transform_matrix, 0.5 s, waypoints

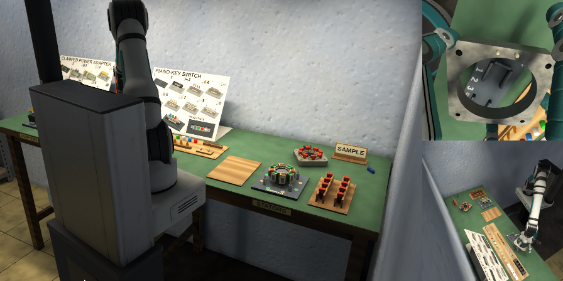R 374 474 90, 0 1 -100, 95 -30 -1, 121, tips 0 -68 147, 89 -29 145, 40 56 147, -41 56 147, -90 -29 145. Base. Camera -477 -632 644, 72 57 -40, 62 -78 0
matrix: 0.300 0.954 -0.004 0.374 0.954 -0.300 0.005 0.474 0.004 -0.005 -1.000 0.090; gripper: 0.121; thumb: 0.000 -0.068 0.147; index: 0.089 -0.029 0.145; middle: 0.040 0.056 0.147; ring: -0.041 0.056 0.147; little: -0.090 -0.029 0.145
base: 0.000 0.000 0.000

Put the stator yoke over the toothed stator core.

matrix: -0.085 0.996 0.003 0.420 0.996 0.085 -0.003 0.282 -0.004 0.003 -1.000 0.093; gripper: 0.107; thumb: 0.000 -0.044 0.145; index: 0.090 -0.030 0.145; middle: 0.026 0.038 0.146; ring: -0.026 0.039 0.146
